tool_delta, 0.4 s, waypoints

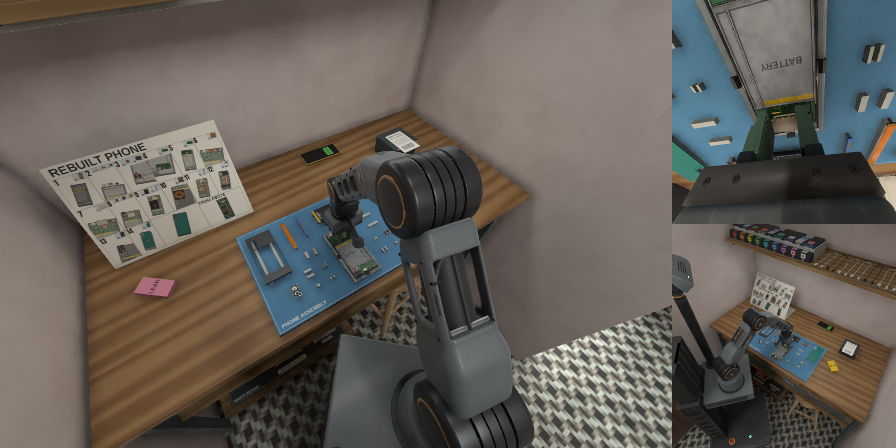R 21 652 460, 0 100 0, -86 0 -51, 29. Base. Head 10 53. Camera 696, 0 80 61, 100 0 0

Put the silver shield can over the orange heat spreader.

R500500507500500500494 B500500500
